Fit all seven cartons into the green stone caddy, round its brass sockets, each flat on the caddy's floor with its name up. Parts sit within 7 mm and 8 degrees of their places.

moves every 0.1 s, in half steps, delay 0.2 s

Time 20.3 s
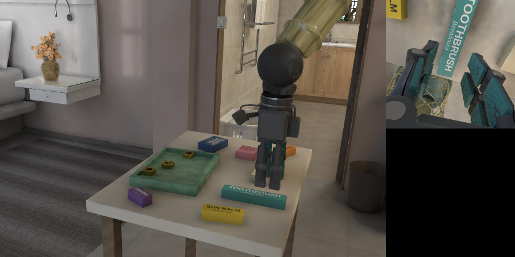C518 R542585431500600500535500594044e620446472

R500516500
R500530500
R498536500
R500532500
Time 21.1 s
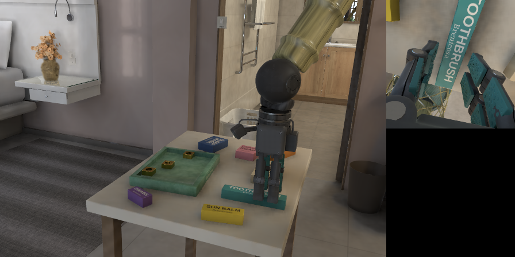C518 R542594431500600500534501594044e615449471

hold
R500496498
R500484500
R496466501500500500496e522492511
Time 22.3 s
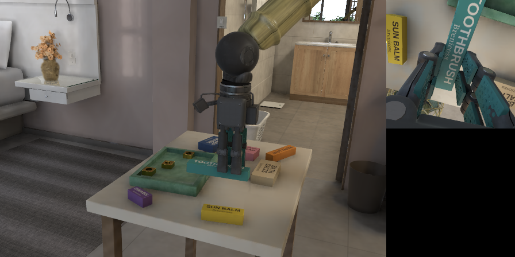C518 R516581440501600499532501595026e607459476

R416526528
R451524516502498502500
R480512506
R494504501
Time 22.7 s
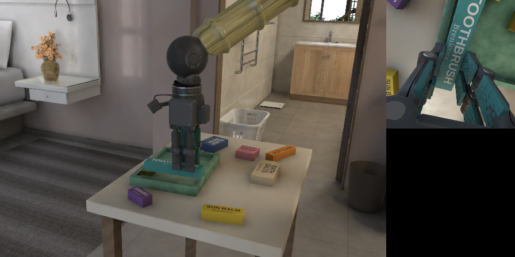C518 R495586447501600499531501595026e595470475

hold
hold
hold
hold
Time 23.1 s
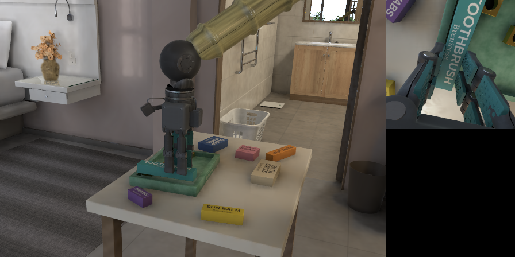C518 R493587447500600500530500595026e595470475

hold
hold
R502500500
hold
R500500500
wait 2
R498502498
R498506498
R500510500
R500510500e498508508
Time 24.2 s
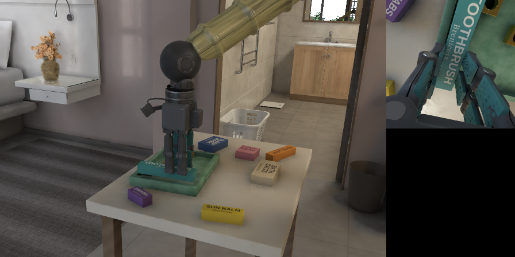C518 R493587447500600500530500595026e594470474

R500510500
R500510500
R500510498
R500510498
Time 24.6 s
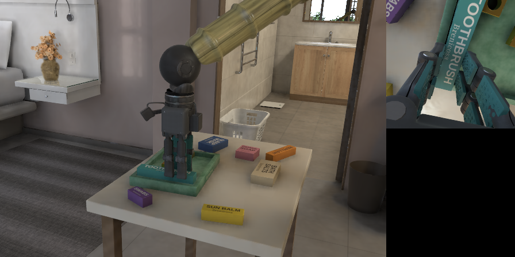C518 R493590448500600500530500595026e594472475

hold
R500500500
hold
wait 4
R500500500500500500510
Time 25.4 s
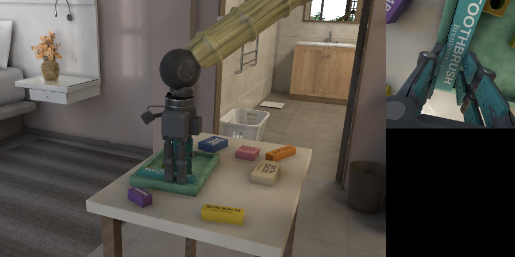C518 R493591447500600500530500595026e593472475

R500500500500500500505
hold
hold
R500498498
R500486498
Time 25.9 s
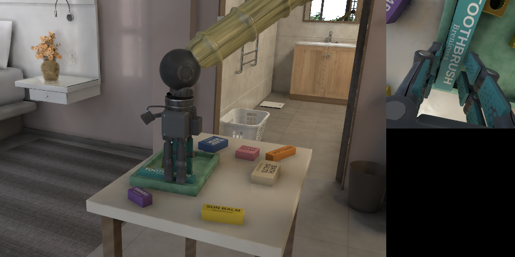C518 R493591447500600500530500595031e593472475

R498472498500500500513
R491466494500506500500
R483468486500512500500
R464480467500526500500
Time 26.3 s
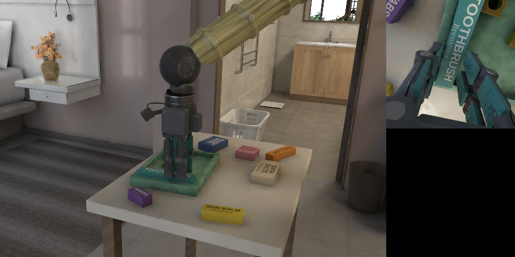C518 R493587447500600500531500595040e594470474

R442492450500540500500
R431502441500548500500e446522430
R431506443502548500500e448528431
R448506458502538500500
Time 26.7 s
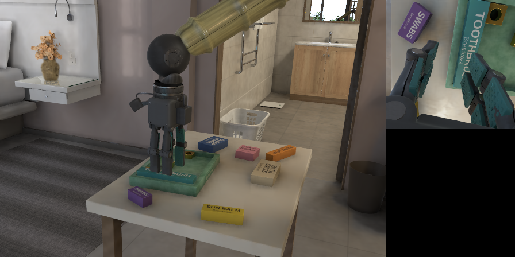C518 R483584439500600499552501586044e586472462

R467508472500524502500
R485506486500512502500
hold
hold
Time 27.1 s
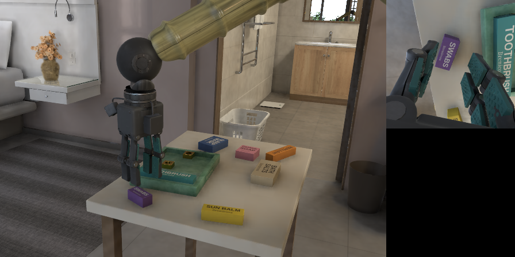C518 R473585431500600500571500570044e580476454

hold
R502514500
R502530500
R500536500
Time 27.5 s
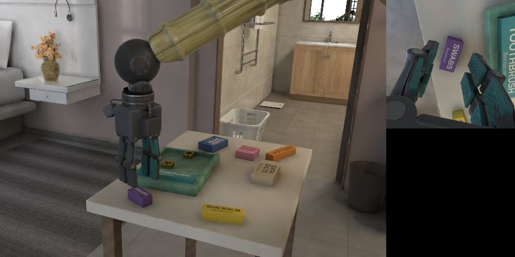C518 R473586431500600500572500570044e579476453

R500532500
R500522500500500502500
R500512500500500502479
hold
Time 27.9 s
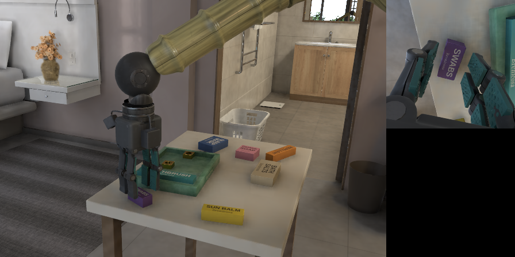C518 R473593431500600500572500570044e578479453

hold
hold
R500496500
R500484500
